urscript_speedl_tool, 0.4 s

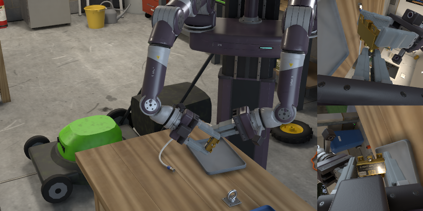R 149 713 1201, 83 53 -17, -54 84 -4, 54. L 172 699 1248, -90 39 19, -40 -91 -3, 10. Camera 818, -1 43 90, 100 2 0

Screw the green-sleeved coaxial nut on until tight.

speedl(in_tool([0.000, 0.000, 0.000, 0.00, 0.00, 0.00]), a=5) # right
rq_move(135) # right
speedl(in_tool([-0.002, 0.007, 0.002, 0.98, -0.01, -0.27]), a=5) # left
rq_move(254) # left
